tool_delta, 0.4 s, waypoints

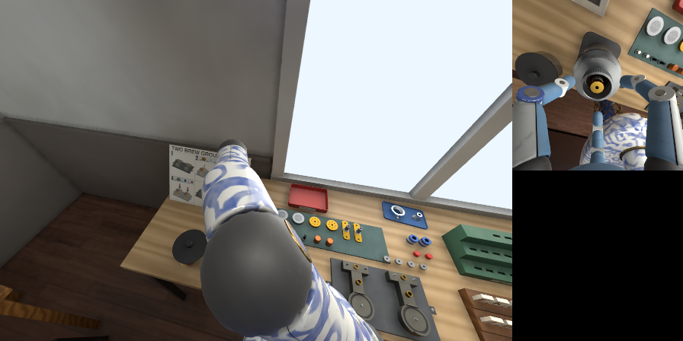R -59 555 354, 0 100 0, 93 0 -37, 76, tips 0 -46 147, 40 23 147, -40 23 147. Base. Camera 845, 0 71 70, 100 0 0

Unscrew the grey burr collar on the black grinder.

R499501532500500500501t500500500i500500500m499500500 B500500500
